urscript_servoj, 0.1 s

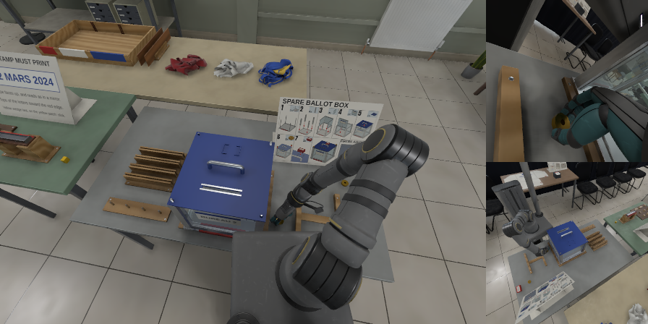R joints 38 57 20 122 9 34 -151, 272 8 15, -1 1 -100, -50 87 1, 21, tips 13 23 104, 18 58 105, 3 56 105. Torso joints 579. Base. Head 0 56. Camera 11 158 819, 56 0 -83, 0 -100 0
servoj([0.6686, 0.9888, 0.3573, 2.1306, 0.1539, 0.5953, -2.6279])
rq_move(189)
set_thumb([0.013, 0.023, 0.104])
set_index([0.018, 0.058, 0.105])
set_middle([0.003, 0.056, 0.105])
set_torso([0.579])
set_base([0.000, 0.000, 0.0000])
set_head([-0.0009, 0.9779])

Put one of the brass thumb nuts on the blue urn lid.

servoj([0.6716, 0.9720, 0.3617, 2.1410, 0.1564, 0.6014, -2.6254])
rq_move(236)
set_thumb([0.015, 0.040, 0.099])
set_index([0.017, 0.047, 0.102])
set_middle([0.003, 0.050, 0.103])
